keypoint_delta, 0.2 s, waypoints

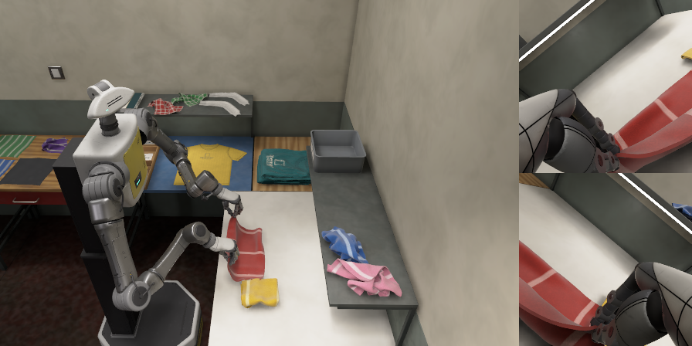R -127 1348 1157, 12 99 1, 99 -12 10, 0, tips 17 42 135, 26 53 135, 9 56 136, -11 52 132. L -123 1345 1435, 12 99 -1, -99 12 11, 0, tips 17 -41 135, 25 -53 136, 7 -60 136, -11 -51 131. Base. Camera 1485, 0 61 80, 100 0 0

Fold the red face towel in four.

R497504501497500499497500498t504535483i494480490m497489494r500500500 L496504500496500500496501500t504465483i494520490m499511494r500500500 B500500500
